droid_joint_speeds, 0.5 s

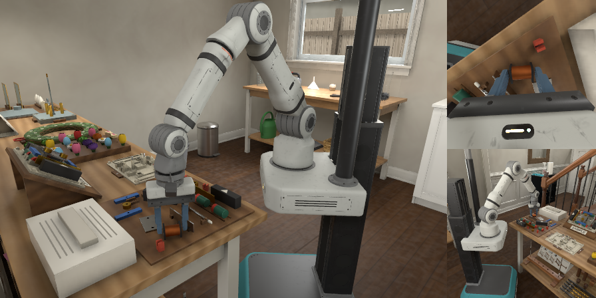R joints -48 36 103 0 39 119, 419 403 27, 1 1 -100, 94 33 2, 51. Torso joints 406. Base. Camera 257 1040 459, 5 -94 -33, -100 -6 0

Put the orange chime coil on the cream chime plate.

[0.00, 0.01, 0.00, 0.00, 0.00, 0.00, 0.69, 0.000, 0.000, 0.000, 0.000]
